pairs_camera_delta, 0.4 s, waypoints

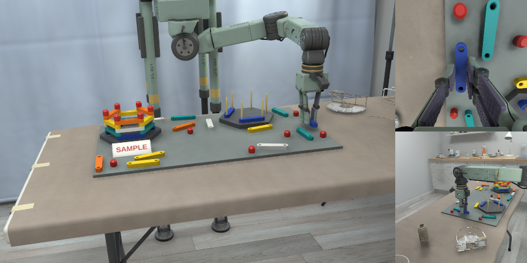R 356 -45 1269, 4 93 36, -97 12 -20, 17. Base. Camera 470, -4 -93 -36

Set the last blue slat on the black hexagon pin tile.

position x=-99 y=-108 z=+59 rotation rx=-1.1 ry=-17.4 rz=-6.5 grip=-17 | base forward=+0 left=+0 turn_left=+0.0
